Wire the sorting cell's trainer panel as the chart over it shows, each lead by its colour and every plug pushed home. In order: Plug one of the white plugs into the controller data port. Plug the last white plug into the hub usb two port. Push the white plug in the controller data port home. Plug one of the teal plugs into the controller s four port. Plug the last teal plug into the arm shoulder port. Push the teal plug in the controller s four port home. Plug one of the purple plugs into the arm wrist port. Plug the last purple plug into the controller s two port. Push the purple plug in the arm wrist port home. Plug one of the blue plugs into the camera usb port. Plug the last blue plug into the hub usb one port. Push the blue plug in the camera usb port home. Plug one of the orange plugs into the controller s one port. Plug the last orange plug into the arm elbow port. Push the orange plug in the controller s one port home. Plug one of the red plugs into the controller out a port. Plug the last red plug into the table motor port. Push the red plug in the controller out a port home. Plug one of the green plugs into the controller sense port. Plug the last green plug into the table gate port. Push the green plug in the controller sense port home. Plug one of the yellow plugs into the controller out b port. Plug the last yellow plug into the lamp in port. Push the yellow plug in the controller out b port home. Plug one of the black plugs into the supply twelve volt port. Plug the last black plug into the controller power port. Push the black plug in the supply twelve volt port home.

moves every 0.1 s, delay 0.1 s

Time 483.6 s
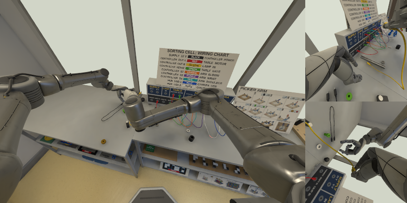C544 R477598372545540580412502548000t517541634i517561636m507548568r489546560e562577332 L451632390535587465425503433018t515473634i517426635m507453580r489457571e386555317

R506446510507505496500t503521492i504476490 L508504504495497496500e512520505
R507446510507505496500t503516495i503481493 L508504504495496496500e512519505
R507446510507504496500t503516494 L508504504494496496500e515518507
R508446510506504496500t503517494 L509502504495497497500e514517505
R509447511506505496500 L512501503496498498500e515515506
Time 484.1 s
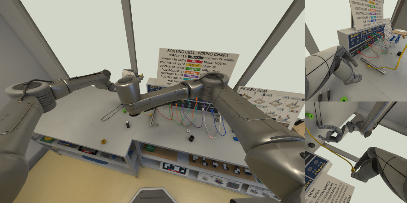C544 R480570377554526580417502555000t517540635i519561637m507548568r489546560e559560336 L455634392543580459430501429018t515473634i517426635m507453580r489457571e391562319

R511447513507505497500 L517497503497498498500
R513449514507504497500t504521493i502478491 L521493502
R515449515506504497500t504524491i502475489 L525490502
R516449516506504496500t505527489i499471486 L527488502
R516449516507504496500t506528487i495468483e507469497 L527487502
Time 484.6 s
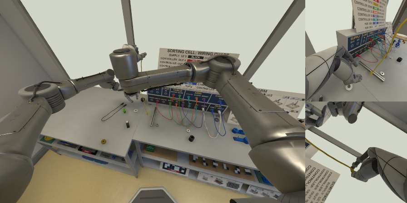C544 R486543385562514577422501562000t517542634i529559637m507548568r489546560e560544336 L464633394547577456432500427018t515473634i517426635m507453580r489457571e396565321

R515451516507503497500t507532484i503465481e507470496 L526488502
R515453515506503497500t507535483 L525488501
R514456514505503497500 L523489501e516494507
R511466510504502498500 L518492501
R508477506503501499500 L513494500
